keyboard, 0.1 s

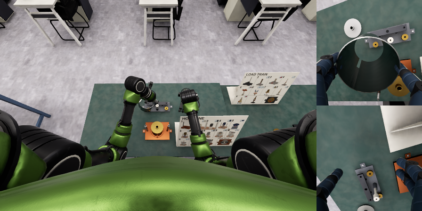R 172 787 368, 0 100 0, -20 0 -98, 102, tips 0 -60 145, 12 59 147, -12 59 147. L -73 699 347, -15 96 23, 94 21 -27, 100, tips 0 58 146, 12 -59 147, -12 -59 147. Base. Head 0 66. Camera 968, 0 91 41, 100 0 0

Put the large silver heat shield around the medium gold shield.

L> d11 r7 s16 k1 q6 l1 x15
